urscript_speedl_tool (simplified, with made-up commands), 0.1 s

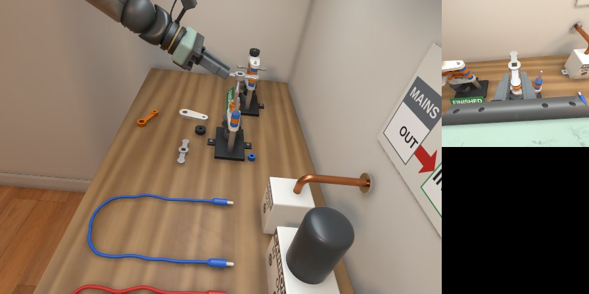R 36 286 620, 88 47 -3, -4 -1 -100, 19. Base. Camera 493, 7 64 76, 99 -10 0

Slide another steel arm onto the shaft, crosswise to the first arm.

speedl(in_tool([-0.027, -0.019, 0.016, -0.08, -0.01, 0.04]), a=5)
rq_move(255)
set_base([0.000, 0.000, 0.00])
